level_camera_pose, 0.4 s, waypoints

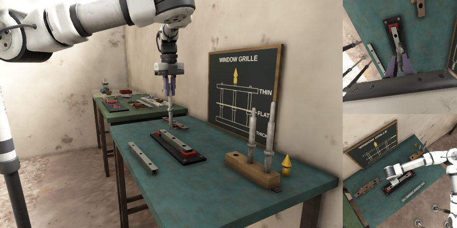R -8 110 837, 0 100 0, 91 -1 42, 15. Base. Camera 323, -1 23 97, 100 2 0
R498528459500600500591499542015 B500500500

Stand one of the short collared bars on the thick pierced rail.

R491527467500600501591499542000
